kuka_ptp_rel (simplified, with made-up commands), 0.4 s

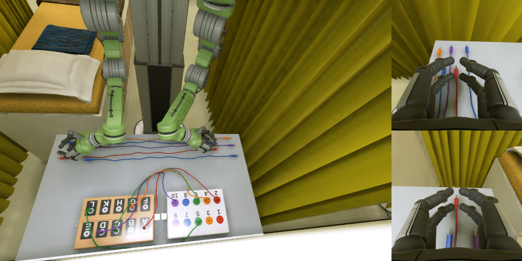R joints -5 -42 81 51 84 112 -36, 421 -385 73, 5 -86 -51, -100 -6 0, 9, tips 18 -13 147, 18 12 147, -18 12 146, -18 -12 147. L joints -27 -35 83 40 64 148 -44, 397 250 73, 0 87 -50, 100 0 0, 9, tips 18 12 146, 18 -12 147, -18 -13 147, -18 13 147. Torso joints 740. Base. Camera 795 4 851, -51 19 -84, 10 98 16

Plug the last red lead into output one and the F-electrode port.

R: PTP_REL {A1 0.69, A2 0.36, A3 -1.28, A4 -0.10, A5 0.82, A6 -1.61, A7 1.38}
R: GRIP(8.8)
L: PTP_REL {A1 -0.18, A2 0.56, A3 -1.52, A4 0.17, A5 0.61, A6 -0.77, A7 1.38}
L: GRIP(8.4)
